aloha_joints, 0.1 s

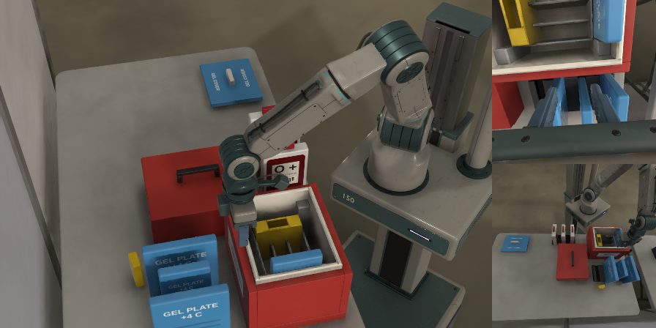R joints -14 27 -42 107 22 54 2, 509 -149 262, 0 0 -100, 64 77 0, 44. Torso joints 526. Base. Camera 1238 435 1391, -56 -44 -70, -61 79 -1
[-0.253, 0.470, -0.732, 1.870, 0.385, 0.942, 0.042, 0.40, 0.526, 0.000, 0.000, 0.000]

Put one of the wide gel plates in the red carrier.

[-0.083, 0.591, -0.685, 1.726, 0.442, 0.975, -0.072, 0.40, 0.526, 0.000, 0.000, 0.000]
